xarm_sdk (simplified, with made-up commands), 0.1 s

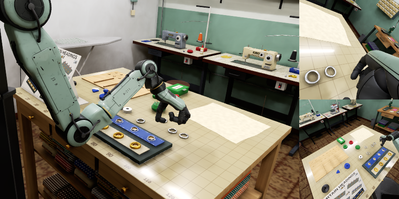R 445 390 82, -1 0 -100, 99 15 -1, 29, tips 22 23 128, 22 90 130, 8 52 89, -14 48 80. Base. Camera 540 -622 595, -18 91 -37, 97 22 7
arm.set_servo_cartesian([445.3, 390.5, 82.5, -179.3, 0.2, 98.5])
arm.set_gripper_position(213)
arm.move_thumb(21.6, 22.9, 128.5)
arm.move_index(22.2, 89.7, 130.3)
arm.move_middle(8.4, 52.0, 88.9)
arm.move_ring(-13.6, 48.1, 79.7)
base.move(0.0, 0.0, 0.0)

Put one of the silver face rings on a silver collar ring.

arm.set_servo_cartesian([479.1, 427.9, 66.4, -179.9, -0.3, 99.2])
arm.set_gripper_position(216)
arm.move_thumb(21.4, 22.9, 128.5)
arm.move_index(22.7, 89.6, 130.3)
arm.move_middle(8.4, 52.4, 88.5)
arm.move_ring(-13.6, 48.0, 79.5)
